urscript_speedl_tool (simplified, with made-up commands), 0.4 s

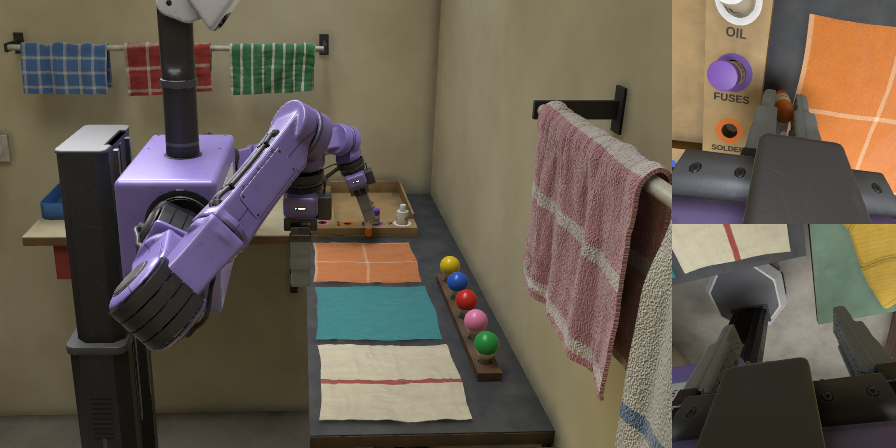R -49 463 1088, 0 100 0, 3 0 -100, 94. L 92 657 1887, 34 94 1, 3 0 -100, 18. Base. Camera 735, 0 34 94, 100 -1 0

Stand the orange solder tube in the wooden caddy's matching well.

right: speedl(in_tool([0.000, 0.000, 0.000, 0.00, 0.00, 0.00]), a=5)
right: rq_move(0)
left: speedl(in_tool([-0.009, -0.042, -0.086, 0.00, 0.01, -0.01]), a=5)
left: rq_move(216)
set_base([0.000, 0.000, 0.000])
